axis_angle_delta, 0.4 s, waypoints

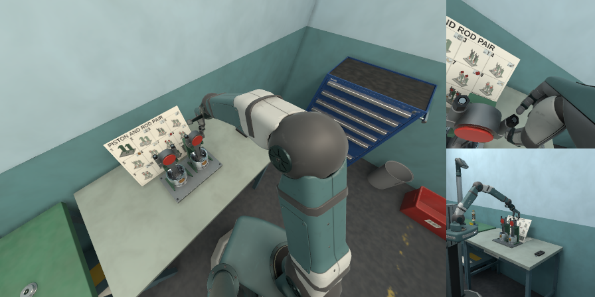R 409 525 309, -5 5 -100, 65 76 0, 16, tips 15 25 124, 15 69 125, 6 43 74. Base. Head 26 55. Camera 5 205 842, 51 25 -82, 44 -90 0

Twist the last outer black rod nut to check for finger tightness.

rotation: -0.35 0.71 -0.61 0.4; gripper: 1.0; thumb: 0.0 0.4 0.0; index: 0.0 -0.4 0.0; middle: 0.0 0.0 -0.1
base: 0.0 0.0 0.0
head: 0.5 0.0
